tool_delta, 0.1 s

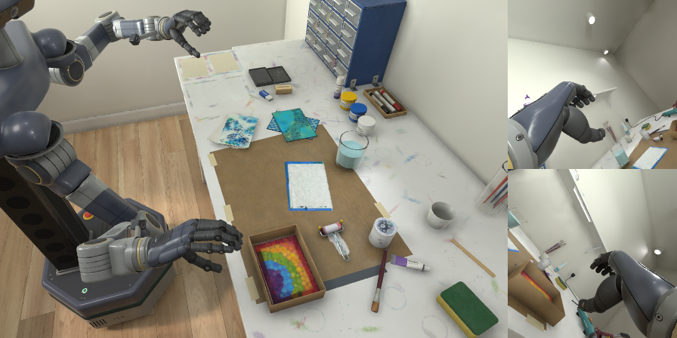R -54 583 325, 87 47 -15, 49 -82 31, 69, tips 15 5 125, 21 89 125, 4 89 125, -13 89 122, -28 91 109. L -155 439 886, 68 34 -65, -25 94 23, 61, tips 15 -9 125, 21 -84 125, 4 -85 125, -13 -85 121, -28 -87 109. Camera 728, 0 73 68, 100 0 0

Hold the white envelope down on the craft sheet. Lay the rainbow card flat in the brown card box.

done
